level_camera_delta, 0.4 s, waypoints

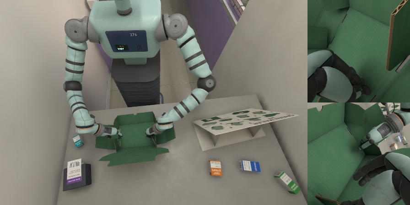R -254 794 171, -5 98 -20, 99 7 10, 38, tips 13 14 105, 18 64 105, 3 64 105. L -40 887 196, 15 97 -17, 99 -13 8, 0, tips 9 -39 102, 16 -30 100, 5 -47 104. Base. Camera 1713, -3 90 43, 100 4 0

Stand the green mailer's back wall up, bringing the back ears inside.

R490511495498500500498t500502500i500499500m500499500 L501502500501500500500t515477487i498510493m500516491 B500500500
